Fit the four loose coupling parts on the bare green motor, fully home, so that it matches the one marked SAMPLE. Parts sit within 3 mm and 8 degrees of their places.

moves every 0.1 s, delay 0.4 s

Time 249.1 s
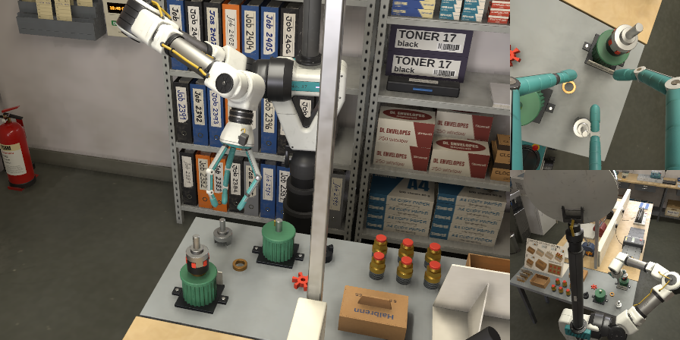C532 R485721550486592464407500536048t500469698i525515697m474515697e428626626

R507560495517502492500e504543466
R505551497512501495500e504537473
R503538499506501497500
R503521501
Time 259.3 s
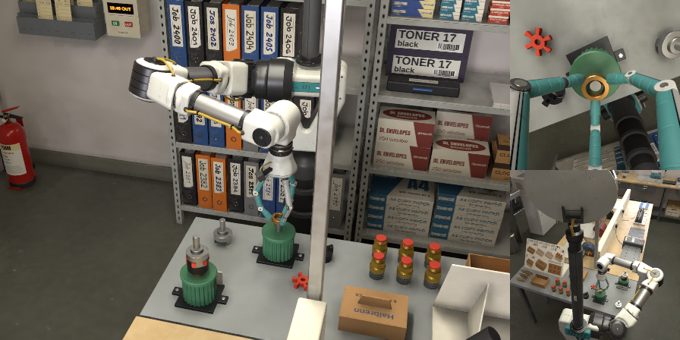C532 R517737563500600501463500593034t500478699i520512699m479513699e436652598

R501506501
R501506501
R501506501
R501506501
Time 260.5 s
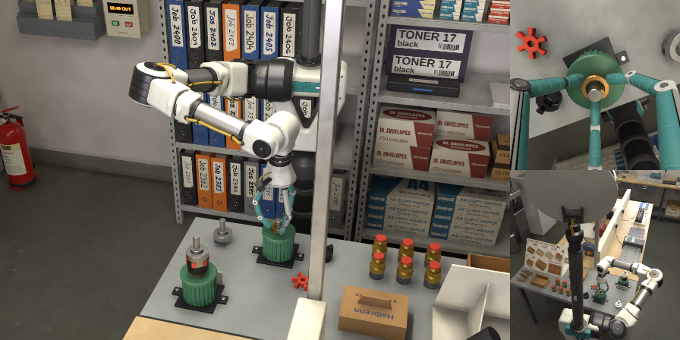C532 R516744563500600500463500593034t500478699i520512699m479513699e436655596

R501499501t500504499i493496498m507496498
Rt500499500i501500500m499500500
R501499501t500499500i501501500m499501500
Rt500499500i501501500m499501500
Rt500498500i501501500m499501500
Rt500495500i505503500m496502500
Rt500493500i506503500m495503500
Rm497502500
R501498501
R502493501t500494500i506503500m495502500e498502501
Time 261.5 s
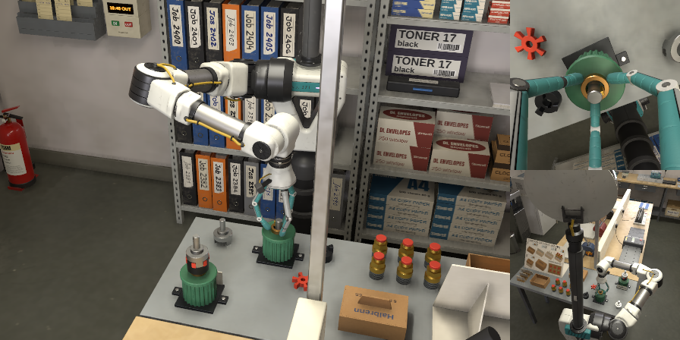C532 R516745563500600500463500593040t500474699i522513699m476514699e436655596

R502486501t500488500i510506500m490505500e499498502
R501473502t500488500i511506500m489506500e499485507
R498463503m493504500e499473513
R492463509e494469520
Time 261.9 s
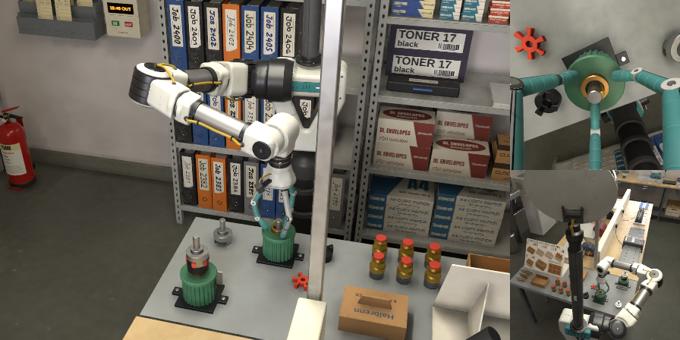C532 R516744563500600500463500593052t500468699i528516699m472517699e436655596

R486471515
R484482516
R486491514
R492496509
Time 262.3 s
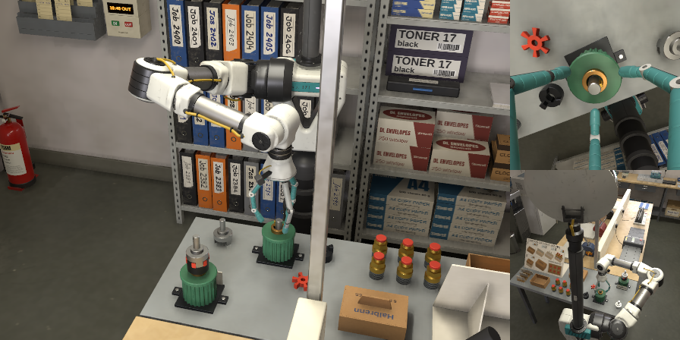C532 R516735564500600500463500593077t500455699i539522699m461522699e435647600

hold
hold
hold
B500501500
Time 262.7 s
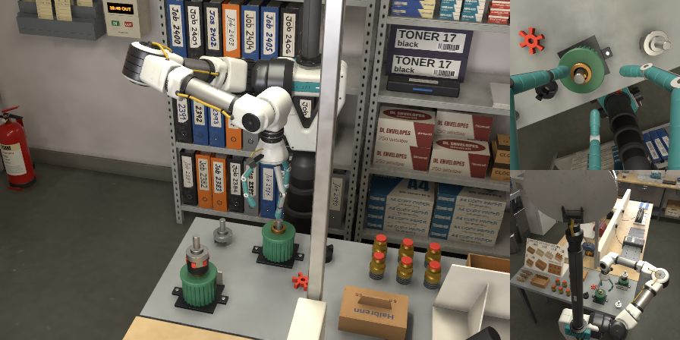C532 R510729568500600500463500593077t500455699i539523699m461522699e431644606

B501508500
B502521500
B504535500
B506547500
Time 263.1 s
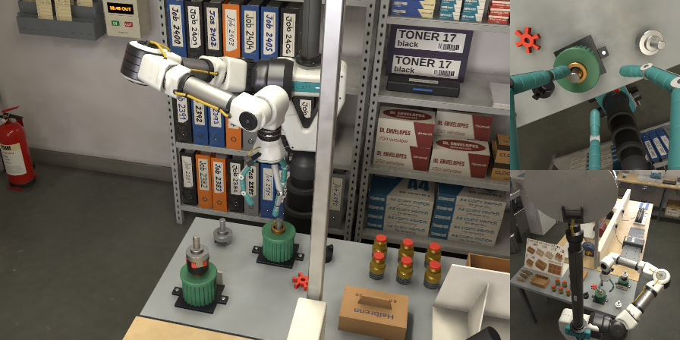C532 R510729569500600500463500593077t500455699i539523699m461522699e431644606

B506555500
B506558500
B507556501
B506550501
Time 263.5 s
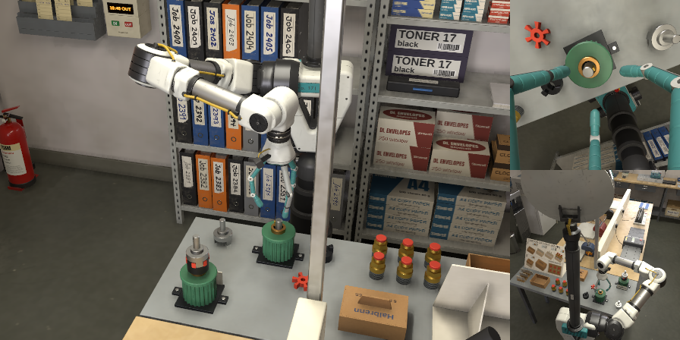C532 R522729566501600500463500593077t500455699i539523699m461522699e446644601

B505541500
B503530500
B502516500
hold
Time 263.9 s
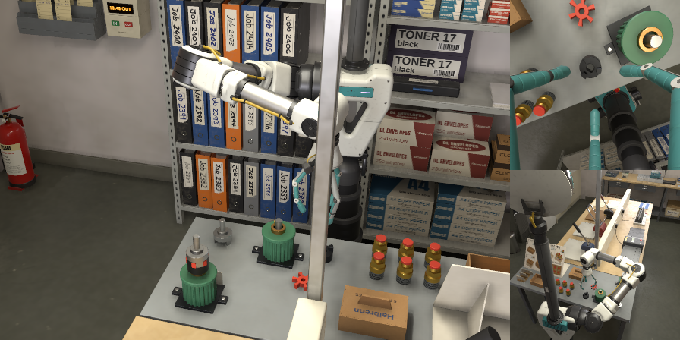C532 R550729559499600500463499593077t500455699i539523699m461522699e469644596

hold
hold
hold
hold
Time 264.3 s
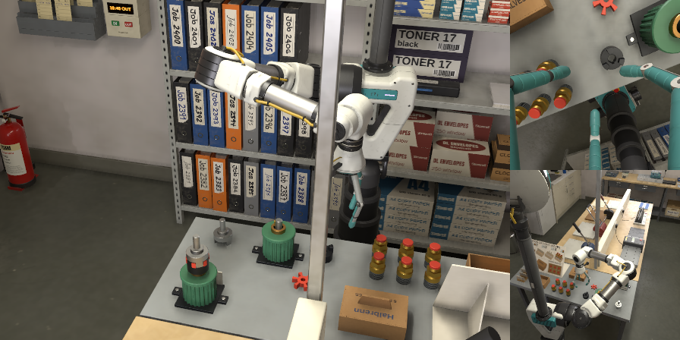C532 R557729557500600500463499593077t500455699i539523699m461522699e476645595

hold
hold
hold
hold
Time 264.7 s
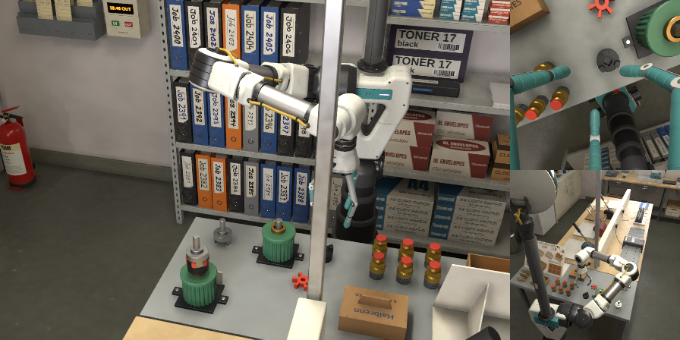C532 R555729557500600500463500593077t500455699i539523699m461522699e476645595

hold
R499502502500502500500
R497506503500505500500
R493513505500510500500e493500507
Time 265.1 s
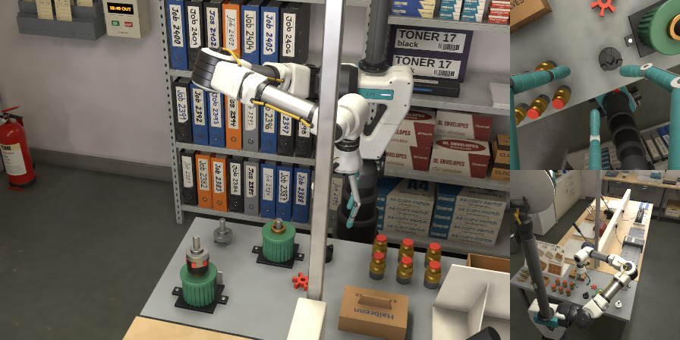C532 R556729557500600500463500593077t500455699i539523699m461522699e477644594

R489519506500515500500e493496510
R488525506500518500500
R488529506499520500500
R489532505499521500500
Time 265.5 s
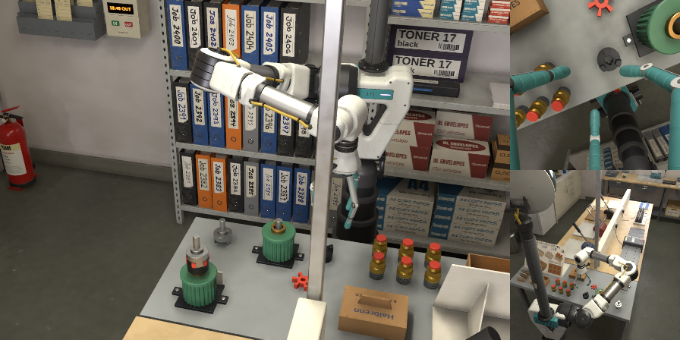C532 R555731558500600501468500595077t500455699i539523699m461522699e476645595

R491533505500521500500
R493532504500519501500e495513497
R496531504500517501500
R498527502500511500500
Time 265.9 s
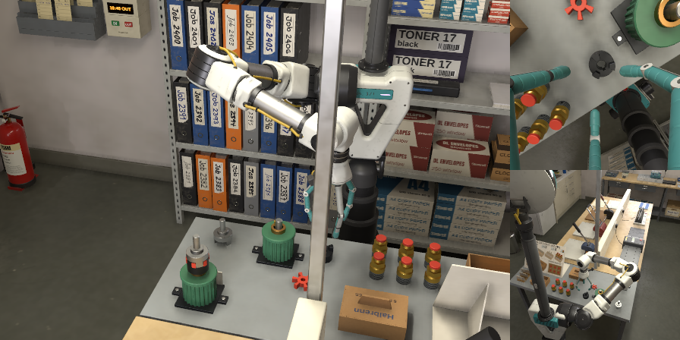C532 R550741559500600500491500600077t500455699i539523699m461522699e473645598

R499521502
R500512501
hold
hold
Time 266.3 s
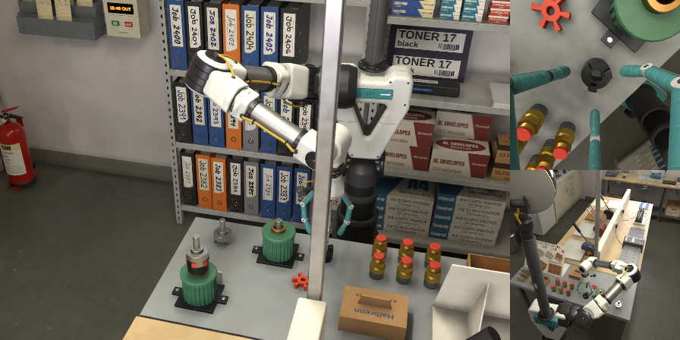C532 R548753560500600500512500599077t500455699i539523699m461522699e473648596

hold
Rt500503500i498499500m502499500
R502502501t500505500i496498500m504498500
R502504501
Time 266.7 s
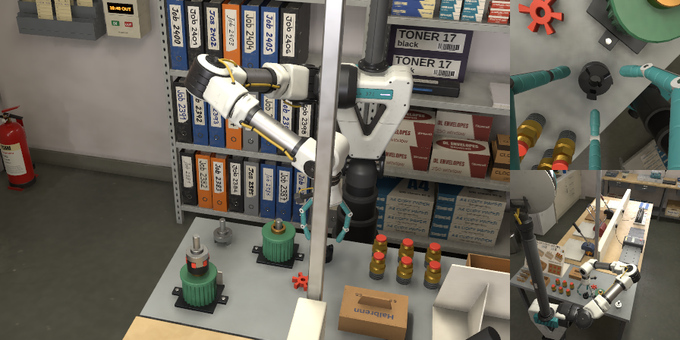C532 R547756561500600500514500599077t500455699i539523699m461522699e473650595

R502506501t500501500
R501506501t500506500i492495499m508495499
R501506501t500500501i499499500m501499500
R501506501t500507499i492495499m508495499
R501506501t500498500i503502500m497502500
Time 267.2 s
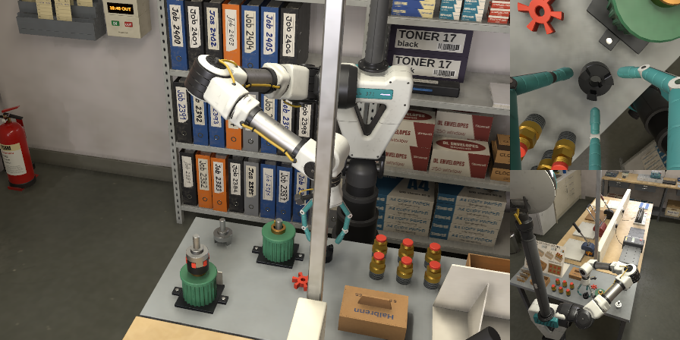C532 R548758561500600500513500599069t500459699i536521699m465521699e473650594

R501506501
R501506501m495503501
R501506500
R501505500e498508499
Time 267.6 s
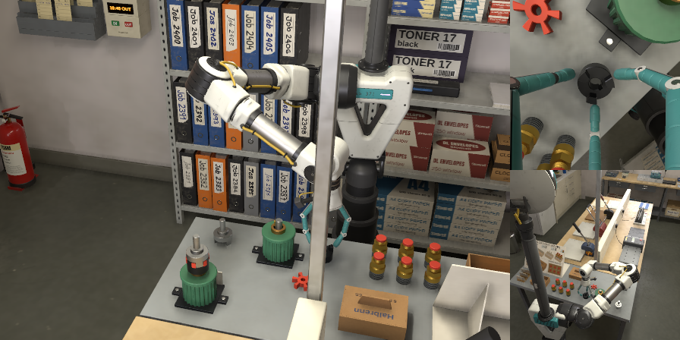C532 R547760561500600500513500599056t500464699i530517699m471517699e473651594

R501505501i500500501
R501505501
hold
hold
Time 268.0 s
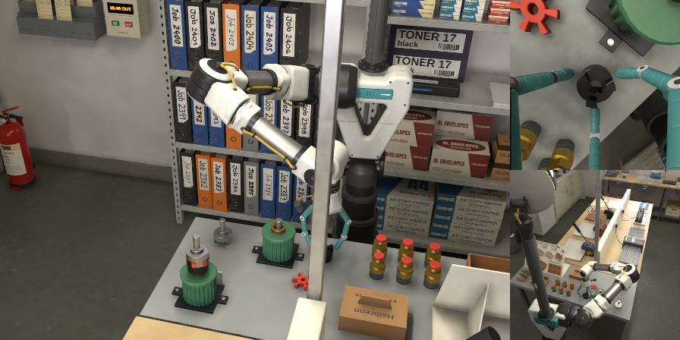C532 R547762560500600500513500599066t500461699i534520699m466520700e474652593

hold
Rt500501500i498499500m502499500
Rt500505500i495497500m504497500
Rm504497500
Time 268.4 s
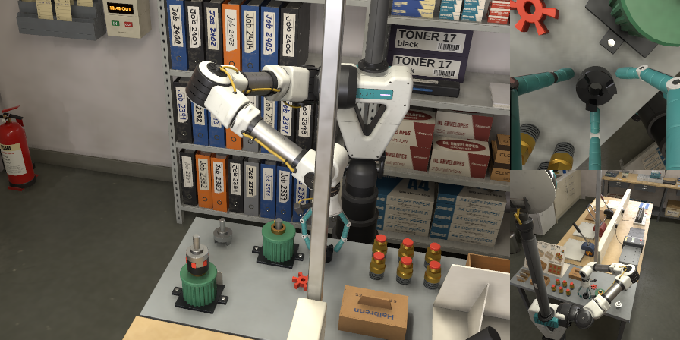C532 R547764560500600500513500599066t500461699i534520700m466520700e474654592

Rt500505500i495497500m505497500
Rt500505500i495497500m505498500
Rt500505500i495497500m505498500
Rt500505500i499500500m505497500
Rt500500501m500500499
Rt500508498i487492496m512493497
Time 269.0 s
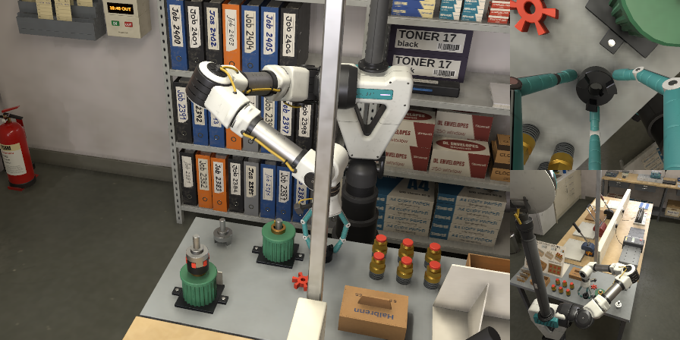C532 R547764560500600500513500599054t500466699i529517700m471517700e474654592

Rt500519494i473484491m525486492
Rt500528490i463478485m536479486
Rm535480486
Rt500526492
Rm535481486
Ri464477485
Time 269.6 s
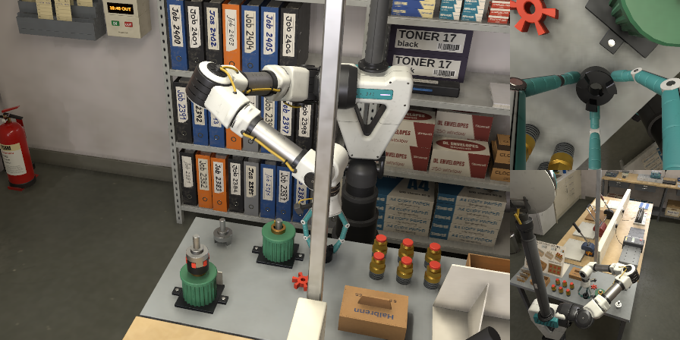C532 R547764560500600500513500599047t500472699i527516699m474515699e474654592

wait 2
R501493501499498501500
R501486501499494501500
R501473501499483500500
R500462501500472500500
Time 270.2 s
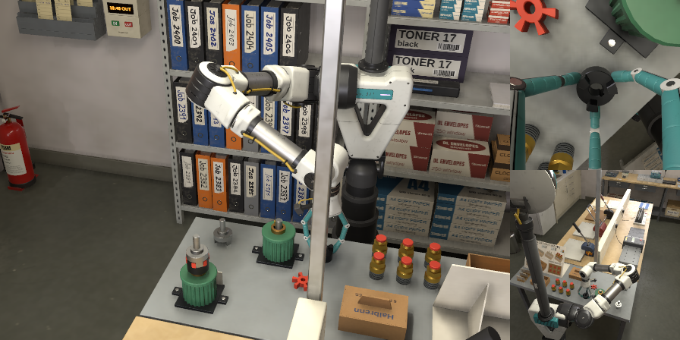C532 R547764560500600500513499599046t500472698i526516699m474515699e474654592

R497453502500463500500e487491519
R493450502500458500500e486493521
R488450503500456500500e484491525
R483451503500455500500e486486528
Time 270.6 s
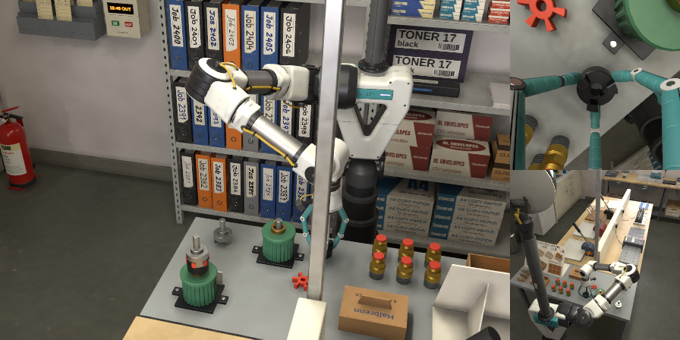C532 R547757560500600500496500600046t500473698i527516699m475515699e473650595

R476456504500455500500e483491531
R470461504500455500500
R462471505500455500500
R457479506500455501500
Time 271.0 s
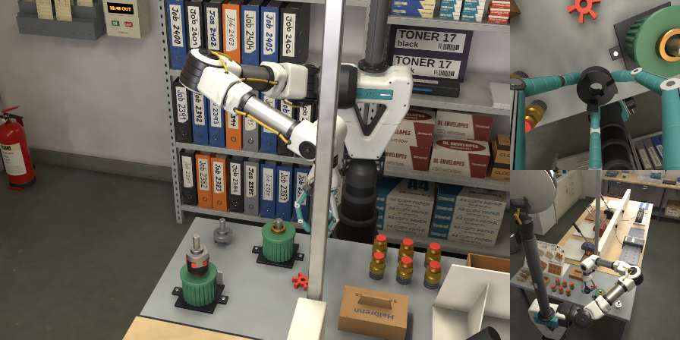C532 R543740561500600500446500584046t500473698i527516699m475515699e468646603

R456489506500456501500
R459497505500459501500t500525492m535482486
R469506504501470501500e484513524
R481512503501482501500e491508514
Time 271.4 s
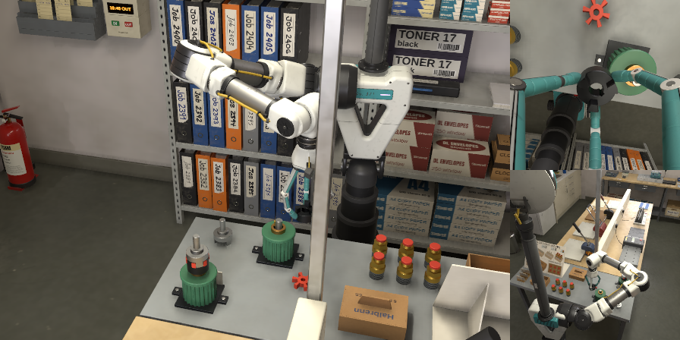C532 R530729562501600499410501544046t500473698i527516699m475515699e459647616

R493510502i464478486
hold
hold
R501498501
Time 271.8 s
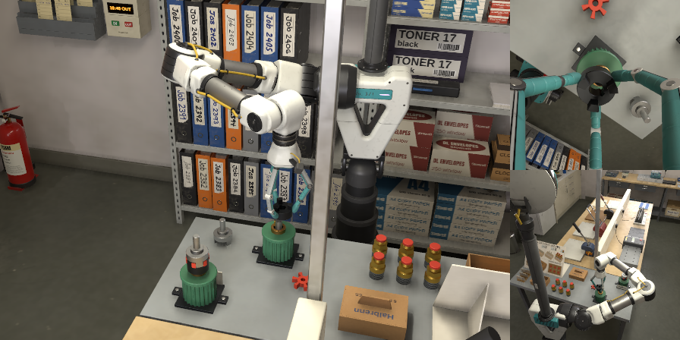C532 R518731564500600500400500506046t500473698i527516699m475516699e453652624

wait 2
R502498501499501501500
R502499501499503501500
R502501501
R502503501
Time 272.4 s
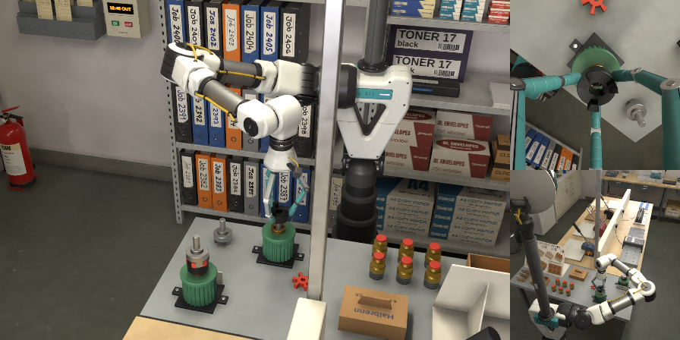C532 R517733564500600500400500504046t500473698i527516699m475516699e453652624

R502504501
R502504501i463479486m534480487
R502504501
R501505501
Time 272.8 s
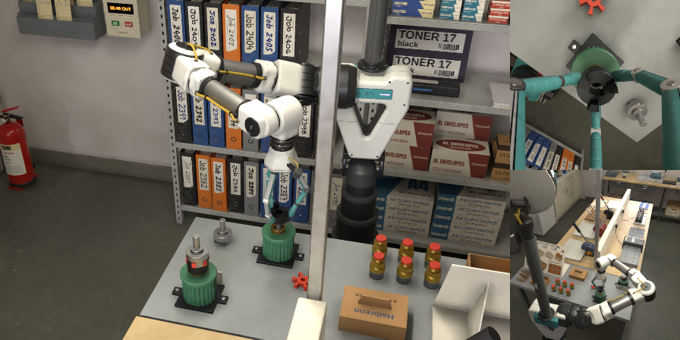C532 R517734564499600500400499506046t500473698i527516699m475516699e453652624

R501505501
R501505501i463478485m535481486
R501505501
R501505501
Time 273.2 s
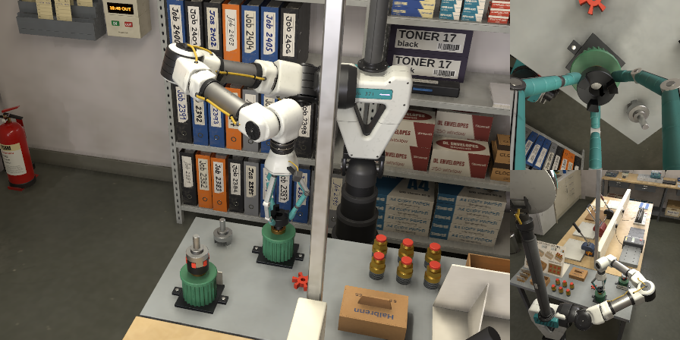C532 R517736564499600500400499506046t500473698i527516699m475515699e453652624

R501505501
R501504501
R501503501
hold
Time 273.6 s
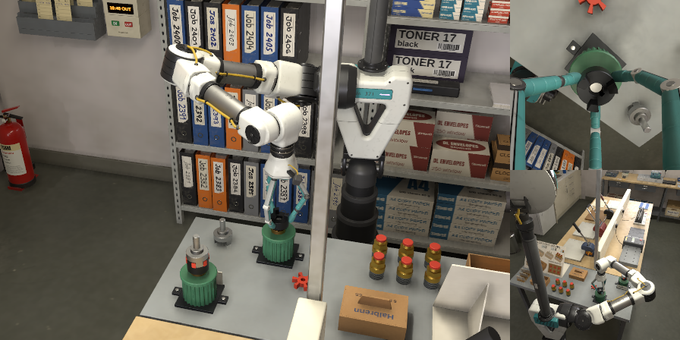C532 R517739564499600500400499506046t500473698i527516699m475515699e453653623

hold
R501499500t500521494i469482488m530484489
Rt500509498i487492497m513493497
Rt500499500i500500501m500500501
